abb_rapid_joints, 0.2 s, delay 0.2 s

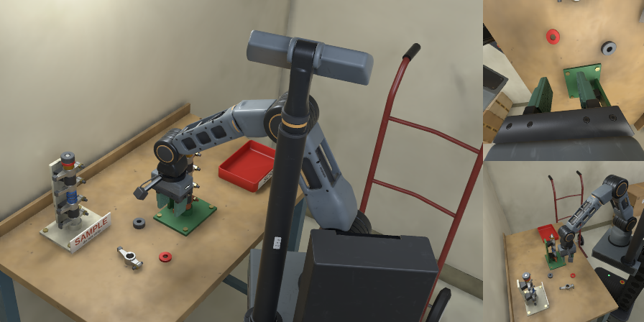R joints -66 24 104 0 52 99, 246 408 144, 0 0 -100, 54 84 0, 44. Torso joints 538. Base. Camera -984 293 1202, 81 -4 -59, 2 -100 8
MoveAbsJ [-65.5,24.5,103.9,-0.1,51.8,98.6], vmax, fine, tool0;
g_MoveTo 43.5;
Set_torso [538.4];
Set_base [0.0,0.0,0.0];

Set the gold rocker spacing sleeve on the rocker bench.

MoveAbsJ [-58.9,20.9,92.7,-0.2,66.7,92.0], vmax, fine, tool0;
Set_base [0.1,0.0,0.0];
